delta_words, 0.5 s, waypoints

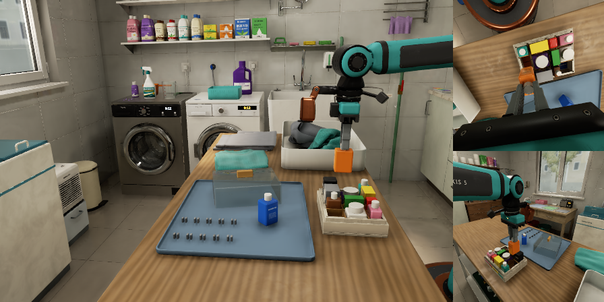R 321 280 961, -1 100 0, -19 0 -98, 19. Base. Camera 1293, -1 29 96, 100 3 0

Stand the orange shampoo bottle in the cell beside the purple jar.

R right 18 down 44 ccw 1 tipright 1 close 10 B500500500
